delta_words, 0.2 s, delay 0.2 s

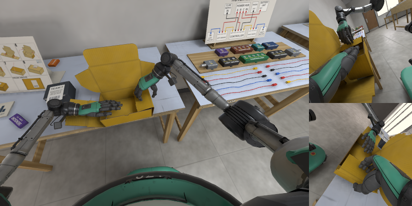R -34 468 377, 0 100 0, -97 0 -25, 52, tips 15 16 124, 21 82 125, 4 84 125, -12 79 122, -28 79 109. L -245 543 285, 47 88 -8, -83 41 -38, 28, tips 51 -105 74, 27 -144 97, 4 -153 102, -18 -145 97, -40 -122 85. Base. Head -5 50. Camera 1337, 1 81 59, 100 -1 0

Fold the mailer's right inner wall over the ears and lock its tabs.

R left 2 down 13 tipright 1 close 8t500502500i500494500m500494500r500498500l500500500 L right 1 down 6 near 1 tipnear 1 open 1t500500500m500500501r500500500l500500500 B500500500
